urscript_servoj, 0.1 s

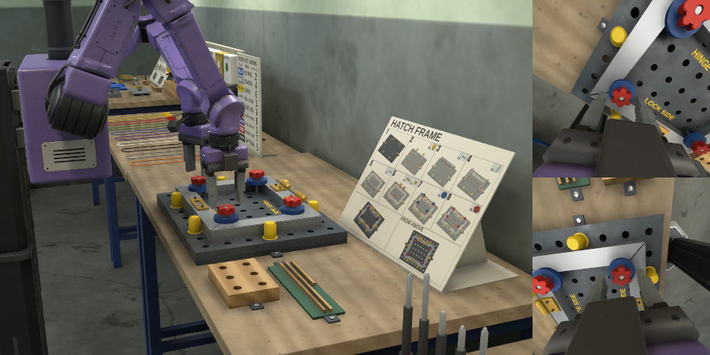R joints 158 -3 12 131 4 -31 108, 378 -177 932, 0 0 -100, -100 -9 0, 55. L joints 126 31 52 127 87 70 -90, 368 92 936, 1 0 -100, 47 -88 0, 54. Torso joints 753. Base. Camera 50 -1551 1384, 28 92 -27, 95 -30 -1
servoj([2.7598, -0.0534, 0.2116, 2.2883, 0.0779, -0.5410, 1.8849]) # right
rq_move(106) # right
servoj([2.1962, 0.5469, 0.9126, 2.2150, 1.5131, 1.2259, -1.5708]) # left
rq_move(109) # left
set_torso([0.753])
set_base([0.000, 0.000, 0.0000])

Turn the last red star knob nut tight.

servoj([2.9223, 0.1212, 0.2431, 2.2915, -0.0645, -0.7900, 1.6022]) # right
rq_move(100) # right
servoj([2.3500, 0.6550, 0.9606, 2.2354, 1.6245, 1.3890, -1.3417]) # left
rq_move(105) # left
set_base([0.000, 0.000, 0.0002])
